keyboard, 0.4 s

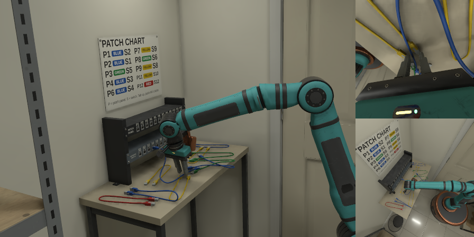R -13 569 1442, 17 96 22, -79 0 61, 23. Camera 599, -1 23 97, 100 6 0

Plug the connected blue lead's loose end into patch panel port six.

> d19 r29 w28 i6 e1 l5
